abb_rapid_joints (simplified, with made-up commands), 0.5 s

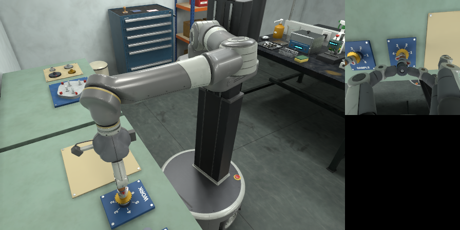R joints -61 82 -85 83 49 103 56, 662 214 1000, 0 0 -100, -32 -95 0, 22, tips 0 -25 158, 30 103 173, 0 21 160, -30 94 176. Torso joints 862. Base. Camera 848 678 1551, -54 -62 -58, -75 66 -1
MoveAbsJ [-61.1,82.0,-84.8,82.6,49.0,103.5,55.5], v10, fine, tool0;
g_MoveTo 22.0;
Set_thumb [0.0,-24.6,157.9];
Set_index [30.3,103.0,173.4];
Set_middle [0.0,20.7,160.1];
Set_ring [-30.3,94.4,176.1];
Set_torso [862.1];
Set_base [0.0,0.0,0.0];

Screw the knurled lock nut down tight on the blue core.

MoveAbsJ [-60.8,90.8,-95.3,82.2,52.5,117.2,110.5], v100, fine, tool0;
g_MoveTo 7.2;
Set_thumb [0.0,-18.0,154.8];
Set_index [30.3,107.9,170.1];
Set_middle [0.0,9.9,154.7];
Set_ring [-30.3,94.2,176.2];
Set_torso [858.3];
Set_base [0.2,0.0,0.0];
